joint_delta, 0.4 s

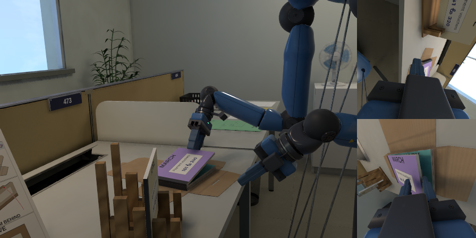R joints 24 -5 119 39 -101 23, 443 -228 825, 36 51 -78, -44 -64 -63, 32. L joints 12 -37 141 31 -64 48, 360 168 857, 69 -33 -64, 58 -29 77, 0. Torso joints 608. Base. Camera 563 948 1176, -6 -98 -20, -100 7 -4

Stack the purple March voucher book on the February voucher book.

R514483466479530457499 B500500500
